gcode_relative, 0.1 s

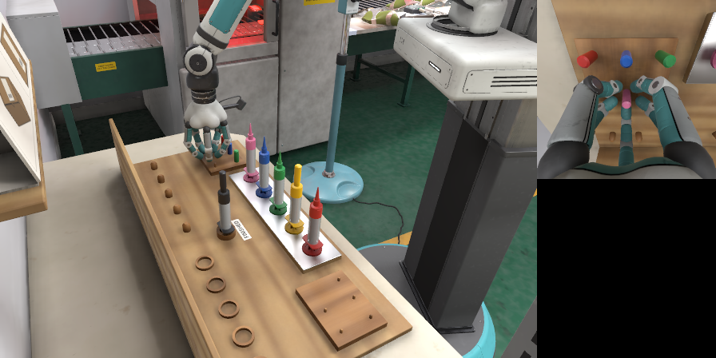R 637 -50 45, 0 0 -100, 52 86 0, 30, tips 0 -23 147, 22 -7 147, 14 19 147, -14 18 147, -22 -7 147. Base. Camera 554 879 588, -7 -82 -56, -100 8 1

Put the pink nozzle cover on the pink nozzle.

G91 G1 X0.3 Y0.3 Z-0.4 A0.0 B0.0 C0.0 S29.3
M100 (thumb) 0.0 1.4 0.0
M100 (index) -1.0 0.5 0.0
M100 (middle) -1.1 -1.1 -0.1
M100 (ring) 1.0 -0.9 0.0
M100 (little) 1.0 0.0 0.0
